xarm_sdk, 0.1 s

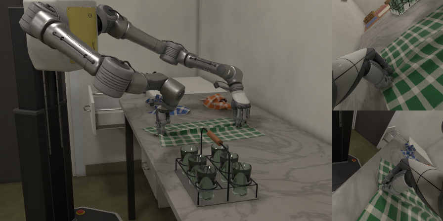R 439 61 817, -1 2 -100, -57 82 2, 0, tips 17 41 135, 26 56 136, 6 58 136, -11 47 60. L 730 282 819, 0 0 -100, -57 82 0, 8, tips 16 -34 134, 26 -58 136, 7 -59 136, -11 -43 71. Base. Camera 938 -1341 1319, -31 91 -26, 95 32 0
right.set_servo_cartesian([439.4, 61.4, 817.3, 178.7, -0.1, -145.3])
right.set_gripper_position(0)
right.move_thumb(16.9, 40.9, 135.0)
right.move_index(26.4, 56.1, 136.1)
right.move_middle(6.3, 57.8, 136.2)
right.move_ring(-10.6, 46.7, 60.3)
left.set_servo_cartesian([730.5, 281.6, 818.6, 180.0, 0.0, -145.1])
left.set_gripper_position(67)
left.move_thumb(15.8, -34.0, 134.0)
left.move_index(25.7, -58.3, 135.6)
left.move_middle(7.1, -58.5, 135.6)
left.move_ring(-10.6, -43.5, 71.2)
base.move(0.0, 0.0, 0.0)

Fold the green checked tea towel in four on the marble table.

right.set_servo_cartesian([438.8, 61.2, 814.6, 178.6, -0.2, -145.3])
right.move_thumb(18.7, 54.5, 130.8)
right.move_index(24.0, 49.3, 133.9)
right.move_middle(5.9, 51.5, 133.3)
right.move_ring(-10.6, 46.8, 60.4)
left.set_servo_cartesian([730.6, 281.7, 818.3, 180.0, 0.0, -145.1])
left.set_gripper_position(0)
left.move_thumb(16.8, -38.0, 135.0)
left.move_index(25.7, -52.3, 135.6)
left.move_middle(7.1, -52.5, 135.6)
left.move_ring(-10.6, -43.5, 71.3)
base.move(0.0, -0.1, 0.0)
